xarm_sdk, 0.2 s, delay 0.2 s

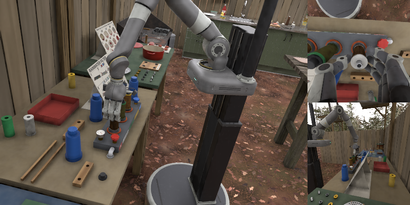R 551 97 143, 0 0 -100, 34 94 0, 43, tips 0 -33 176, 30 30 178, 0 33 179, -30 29 178. Base. Camera 595 1159 813, -19 -86 -48, -98 15 12
arm.set_servo_cartesian([551.4, 97.3, 143.0, -179.8, 0.1, 160.4])
arm.set_gripper_position(242)
arm.move_thumb(0.0, -33.3, 176.1)
arm.move_index(30.3, 29.7, 178.0)
arm.move_middle(0.0, 33.3, 178.6)
arm.move_ring(-30.3, 29.2, 178.2)
base.move(0.0, 0.0, 0.0)

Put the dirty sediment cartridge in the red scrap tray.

arm.set_servo_cartesian([551.5, 97.2, 158.4, -179.8, 0.1, 160.4])
arm.set_gripper_position(153)
arm.move_thumb(0.0, -27.4, 174.6)
arm.move_index(30.3, 27.3, 177.9)
arm.move_middle(0.0, 27.2, 177.3)
arm.move_ring(-30.3, 25.7, 177.7)
base.move(-0.1, 0.0, 0.0)
